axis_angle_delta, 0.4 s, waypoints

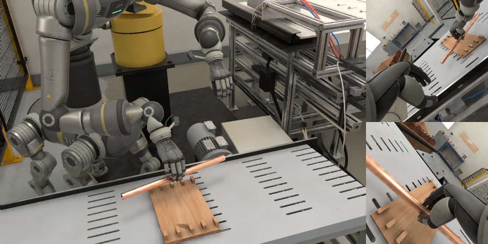R 635 -233 89, 9 -10 -99, 88 -46 12, 14, tips 13 25 104, 17 51 105, 3 52 105, -11 51 102, -23 47 92. L 620 91 209, 9 -9 -99, -70 70 -13, 30, tips 13 -18 105, 17 -61 105, 3 -61 105, -10 -61 102, -23 -63 91. Camera 1093 -914 749, -46 73 -50, 87 50 -6

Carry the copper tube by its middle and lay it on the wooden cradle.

right position: 1.1 -0.9 0.4; rotation: -0.08 0.08 0.99 17.0; gripper: 0.0; thumb: 0.1 1.6 -0.5; index: 0.0 -1.1 -0.4; middle: 0.0 -0.4 -0.2; ring: 0.0 -0.2 0.0; little: 0.0 0.1 0.0
left position: 0.0 -0.1 0.0; gripper: 3.0; thumb: 0.0 0.0 0.0; index: 0.0 -0.1 0.0; middle: 0.0 0.0 0.0; little: 0.0 0.0 0.0
